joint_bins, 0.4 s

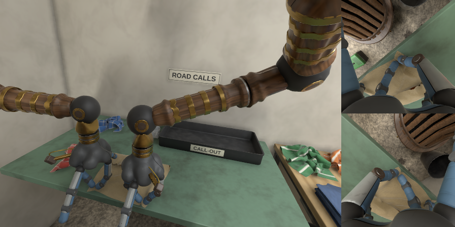R joints 27 67 -132 122 46 -72 21, 343 -25 18, 0 0 -100, 0 100 0, 2, tips 0 -11 178, 146 0 157, 0 11 178, -146 0 157. L joints 69 54 -135 128 35 -86 -8, 348 159 18, 0 0 -100, -9 100 0, 3, tips 0 12 178, 145 0 158, 0 -11 178, -146 0 158. Torso joints 479. Base. Camera -42 -196 485, 90 22 -36, 26 -96 6

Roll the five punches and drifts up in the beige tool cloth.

128 128 128 128 129 128 128 0 128 132 127 127 128 129 128 123 126 129 128 129 128 128 128 128 128 128 128 0 128 122 128 128 128 128 128 128 128 128 128 128 128 128 128 128
